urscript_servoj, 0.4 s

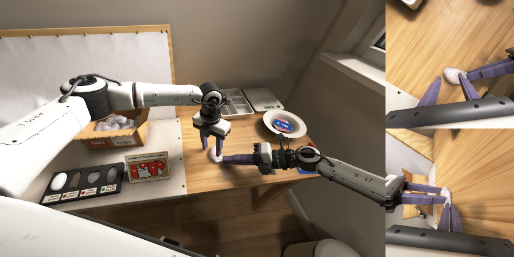R joints 59 46 -90 89 -45 36 5, 461 -36 20, 5 86 -51, -2 -51 -86, 4. L joints 80 18 -94 80 -93 76 39, 490 30 28, -3 -13 -99, -38 -92 13, 55. Torso joints 303. Base. Head 15 48. Camera 145 20 530, 65 17 -74, 26 -97 0
servoj([1.0324, 0.7971, -1.5635, 1.5562, -0.7917, 0.6274, 0.0858]) # right
rq_move(246) # right
servoj([1.3917, 0.3139, -1.6387, 1.3913, -1.6238, 1.3201, 0.6877]) # left
rq_move(145) # left
set_torso([0.303])
set_base([0.000, 0.000, 0.0000])
set_head([0.2611, 0.8366])

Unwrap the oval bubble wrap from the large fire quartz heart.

servoj([1.0377, 0.8268, -1.5743, 1.5578, -0.7981, 0.6557, 0.0909]) # right
rq_move(255) # right
servoj([1.3963, 0.3276, -1.6707, 1.3692, -1.6582, 1.3510, 0.6918]) # left
rq_move(156) # left
set_base([0.000, 0.000, -0.0003])
